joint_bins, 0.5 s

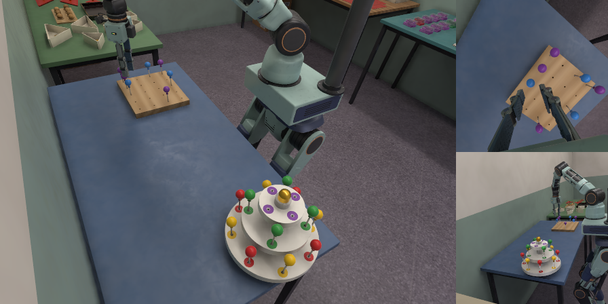R joints 23 49 -34 82 30 57 -26, 446 -404 146, 0 0 -100, -60 -80 0, 40. Torso joints 381. Base. Camera 648 637 701, -40 -59 -70, -86 51 7

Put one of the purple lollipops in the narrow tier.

150 156 127 77 133 152 125 74 128 128 128 128
